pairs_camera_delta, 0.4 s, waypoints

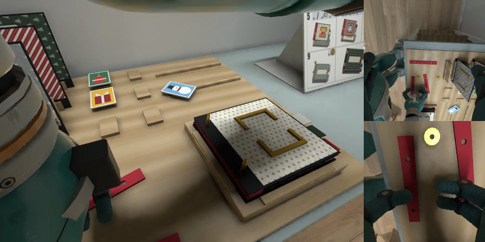R -84 124 171, 0 74 67, -37 -62 69, 29, tips 0 -24 130, 12 22 130, -12 22 130. L -385 -52 -106, 0 74 67, -38 -62 68, 126, tips 0 75 145, 12 -74 147, -12 -74 147. Base. Head -22 42. Camera 243, 0 -74 -67

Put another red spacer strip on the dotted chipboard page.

R: position x=+1 y=+1 z=-3 rotation rx=+0.3 ry=-0.1 rz=+0.1 grip=-1 thumb thumb_x=+0 thumb_y=+0 thumb_z=+0 index index_x=+0 index_y=+0 index_z=+0 middle middle_x=+0 middle_y=+0 middle_z=+0 | L: position x=+2 y=+2 z=-4 rotation rx=+0.3 ry=-0.1 rz=+0.1 | base forward=-24 left=+0 turn_left=-0.9 | head pan=+0.1 tilt=-0.1
